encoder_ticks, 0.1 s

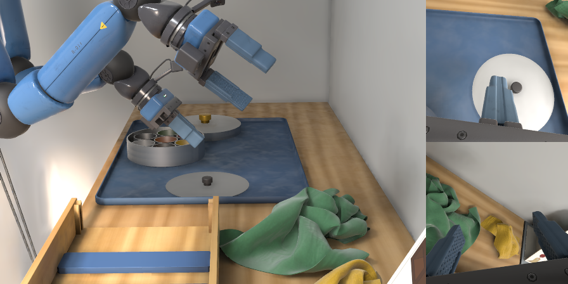R joints 18 17 117 0 -79 122, 627 -398 280, 78 -26 -57, 29 -66 69, 94. L joints -36 2 104 -19 -61 -154, 536 -35 90, 72 -17 -67, -22 -98 0, 0. Torso joints 747. Camera 546 -1460 491, 2 96 -27, 100 -2 -2
2258,2236,3384,2051,1153,3437,94,1640,2066,3232,1829,1350,290,0,747

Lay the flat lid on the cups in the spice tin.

2258,2236,3384,2051,1153,3437,94,1625,2084,3176,1848,1396,268,40,747
